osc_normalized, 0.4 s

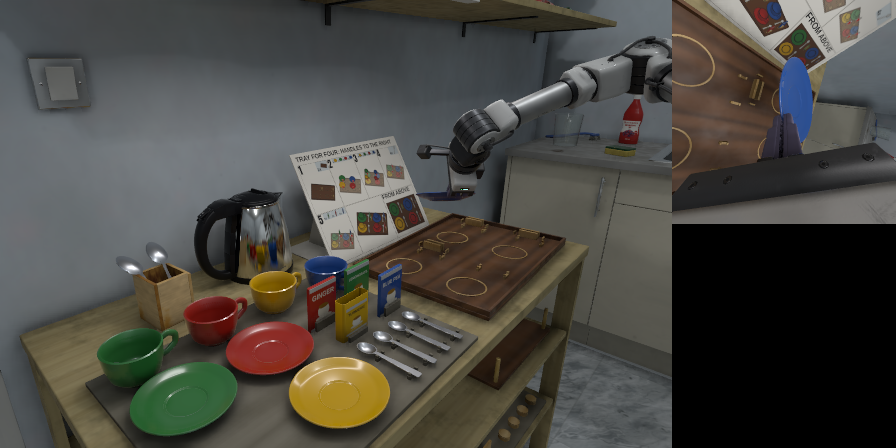R 764 51 190, 60 -36 -71, 61 -36 70, 2. Base. Camera 30 752 461, 83 -44 -34, -47 -88 -1

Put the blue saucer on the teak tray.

[0.231, -0.322, -0.391, 0.002, 0.009, -0.076, 1.00, 0.000, 0.000, 0.000]
